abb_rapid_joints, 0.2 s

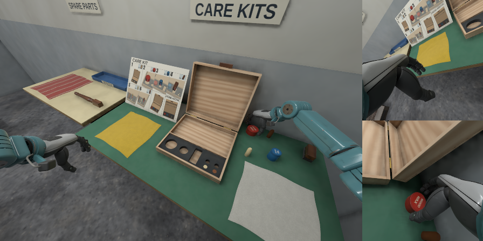R joints 59 42 -41 61 63 -56 -12, 647 -384 839, 0 0 -100, 96 26 0, 69, tips 15 5 125, 24 88 126, 6 89 125. L joints 76 92 -78 137 52 -58 57, 409 350 934, 0 0 -100, -100 0 0, 61, tips 15 -9 124, 24 -85 125, 6 -85 125. Torso joints 275. Base. Head 0 43. Camera 164 0 1336, 74 0 -68, 0 -100 0
T_ROB_R: MoveAbsJ [59.4,42.3,-41.0,60.7,63.4,-55.6,-11.9], vmax, fine, tool0;
T_ROB_R: g_MoveTo 68.9;
T_ROB_R: Set_thumb [15.2,4.8,124.7];
T_ROB_R: Set_index [24.0,88.5,125.7];
T_ROB_R: Set_middle [6.2,89.0,125.3];
T_ROB_L: MoveAbsJ [75.7,92.1,-78.0,137.4,51.9,-58.3,56.9], vmax, fine, tool0;
T_ROB_L: g_MoveTo 61.3;
T_ROB_L: Set_thumb [15.3,-8.8,124.4];
T_ROB_L: Set_index [23.8,-84.9,125.3];
T_ROB_L: Set_middle [6.2,-85.3,125.3];
Set_torso [275.0];
Set_base [0.0,0.0,0.0];
Set_head [-0.1,42.7];

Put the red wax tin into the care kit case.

T_ROB_R: MoveAbsJ [58.8,41.9,-41.0,60.0,63.3,-54.6,-12.4], vmax, fine, tool0;
T_ROB_R: g_MoveTo 69.0;
T_ROB_R: Set_thumb [15.3,4.6,124.8];
T_ROB_R: Set_index [23.9,89.0,125.9];
T_ROB_R: Set_middle [7.0,88.7,125.3];
T_ROB_L: g_MoveTo 61.7;
T_ROB_L: Set_thumb [15.4,-8.5,124.4];
T_ROB_L: Set_index [23.7,-85.1,125.3];
T_ROB_L: Set_middle [7.0,-85.6,125.3];
Set_head [-0.2,42.6];
